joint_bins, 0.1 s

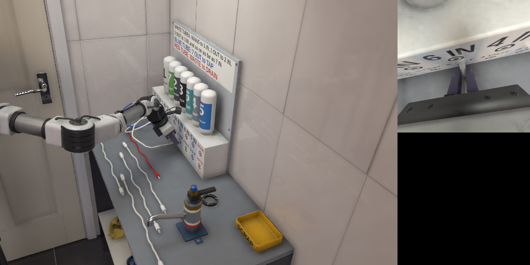R joints 48 89 -98 89 67 -61 49, 908 -35 52, 49 0 -87, -1 -100 0, 12. Torso joints 649. Base. Camera 420 -1169 856, 40 75 -52, 90 -44 5

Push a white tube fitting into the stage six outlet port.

128 128 128 128 128 128 128 0 128 128 128 128
